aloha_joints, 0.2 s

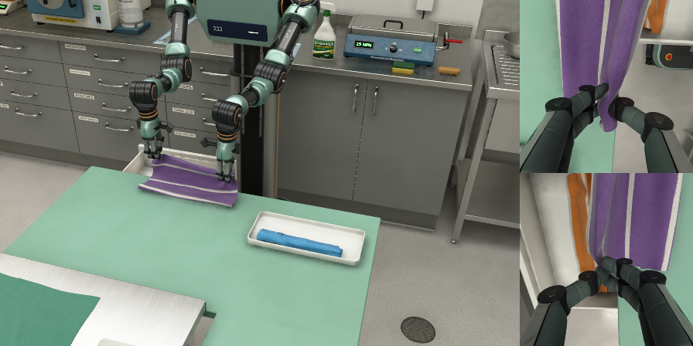R joints 42 -12 63 -6 -109 7, 595 -124 933, -8 5 -100, 100 0 -8, 0, tips 0 -6 144, 12 2 147, -12 2 146. L joints 49 -10 49 -3 -100 7, 632 133 920, -5 -5 -100, -100 1 5, 0, tips 0 7 146, 12 -3 147, -12 -5 148. Torso joints 779. Base. Camera 1990 641 1884, -80 -24 -55, -29 96 1
[0.848, -0.172, 0.854, -0.061, -1.753, 0.115, 0.00, 0.000, 0.007, 0.146, 0.012, -0.003, 0.147, -0.012, -0.005, 0.148, 0.727, -0.208, 1.101, -0.097, -1.910, 0.118, 0.00, 0.000, -0.006, 0.144, 0.012, 0.002, 0.147, -0.012, 0.002, 0.146, 0.779, 0.000, 0.000, 0.000]

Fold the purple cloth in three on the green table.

[0.843, -0.172, 0.886, -0.066, -1.728, 0.110, 0.00, 0.000, -0.021, 0.129, 0.012, 0.018, 0.135, -0.012, 0.018, 0.135, 0.736, -0.213, 1.128, -0.111, -1.887, 0.113, 0.00, 0.000, 0.017, 0.130, 0.012, -0.018, 0.135, -0.012, -0.015, 0.136, 0.779, 0.000, 0.000, 0.000]
